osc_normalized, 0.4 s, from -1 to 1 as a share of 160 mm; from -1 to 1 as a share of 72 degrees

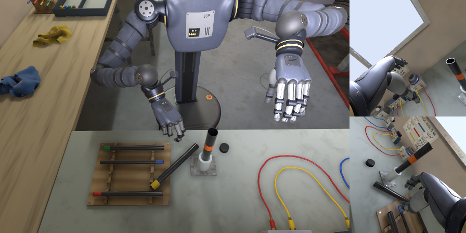R 575 -186 908, 27 -2 -96, 81 54 22, 42, tips 15 18 124, 24 75 125, 6 75 125, -10 40 66, -21 39 60. L 653 74 1111, 47 -16 -87, -82 28 -50, 96, tips 15 12 123, 21 -106 124, 4 -106 125, -13 -107 122, -28 -104 102. Base. Camera 927 -221 1530, -56 7 -83, 14 99 -1

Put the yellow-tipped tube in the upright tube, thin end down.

[0.004, 0.285, -0.294, 0.099, 0.070, 0.060, 0.13, 0.000, 0.000, 0.000, 0.000, 0.000, 0.000, 0.000, 0.000, 0.000, 0.000, 0.000, 0.000, 0.000, 0.000, 0.000, 0.000, 0.000, 0.000, 0.000, 0.000, 0.000, -1.00, 0.000, 0.000, 0.000, 0.000, 0.000, 0.000, 0.000, 0.000, 0.000, 0.000, 0.000, 0.000, 0.000, 0.000, 0.000, 0.000, 0.000, 0.000]
